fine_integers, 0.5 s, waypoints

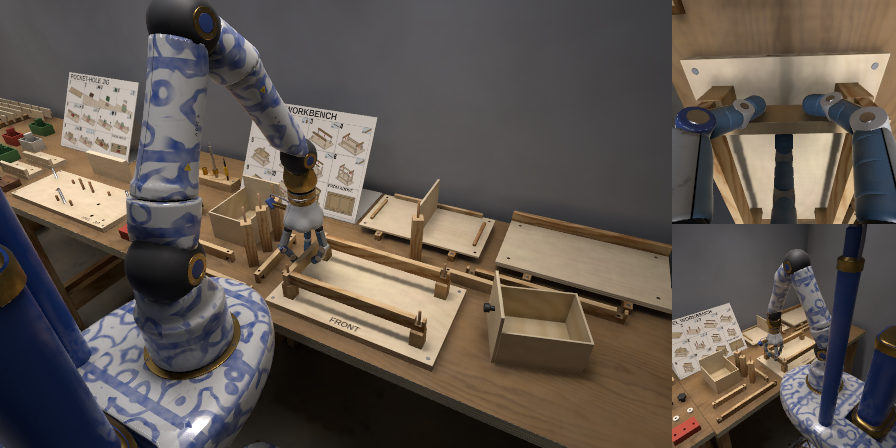R 396 -12 78, -1 2 -100, 85 -53 -2, 34, tips 0 -27 147, 25 13 147, -18 10 147. Base. Camera -241 -477 697, 71 42 -56, 49 -87 -5
39554,-1186,7827,-27334,-15098,33,3447,0,-2736,14670,2471,1319,14651,-1761,1020,14705,0,0,0

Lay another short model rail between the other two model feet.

39524,214,12003,-27801,-14113,-77,1669,0,-1741,14269,1235,670,14155,-893,480,14097,8,-7,0
